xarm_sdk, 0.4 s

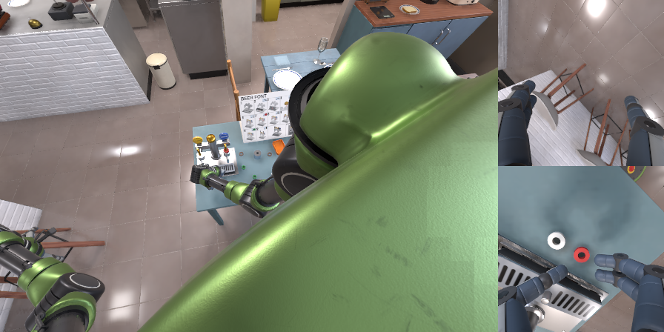R 482 -217 823, 1 3 -100, -4 100 3, 35, tips 0 -26 130, 12 25 130, -12 25 131. L 688 442 1044, 45 16 -88, -89 4 -45, 126, tips 0 75 145, 12 -74 147, -12 -74 147. Base. Head -48 63. Camera 77 -46 1816, 30 -34 -89, -74 -67 0
right.set_servo_cartesian([482.2, -216.8, 822.6, 178.5, 0.6, -177.8])
right.set_gripper_position(234)
right.move_thumb(0.0, -26.5, 129.6)
right.move_index(11.5, 25.3, 130.4)
right.move_middle(-11.5, 25.5, 130.7)
left.set_servo_cartesian([688.0, 442.3, 1044.4, -153.0, 9.4, -87.7])
left.set_gripper_position(850)
left.move_thumb(0.0, 75.2, 145.4)
left.move_index(11.5, -74.1, 146.5)
left.move_middle(-11.5, -74.1, 146.5)
base.move(0.0, 0.0, 0.0)
head.move(-47.8, 63.0)

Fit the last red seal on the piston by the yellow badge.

right.set_servo_cartesian([481.4, -214.3, 790.8, 178.6, 0.6, -177.8])
right.set_gripper_position(235)
right.move_thumb(0.0, -25.9, 129.6)
right.move_index(11.5, 24.9, 130.3)
right.move_middle(-11.5, 25.1, 130.6)
left.set_servo_cartesian([688.4, 442.2, 1044.3, -152.9, 9.4, -87.7])
base.move(-0.1, 0.1, 0.0)
